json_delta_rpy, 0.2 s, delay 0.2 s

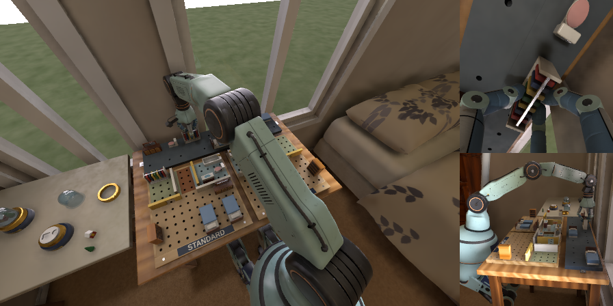R 628 112 53, 0 0 -100, 100 -7 0, 18, tips 0 -23 147, 10 9 143, -9 9 144. Base. Camera 48 177 602, 54 -27 -80, -44 -90 0

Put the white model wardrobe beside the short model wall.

{"arm": {"position": {"x": -0.6, "y": 0.0, "z": 1.3}, "grip": 0.00, "thumb": {"thumb_x": 0.0, "thumb_y": -2.1, "thumb_z": 1.0}, "index": {"index_x": 1.1, "index_y": -1.4, "index_z": 0.6}, "middle": {"middle_x": -1.0, "middle_y": -1.4, "middle_z": 1.5}}}
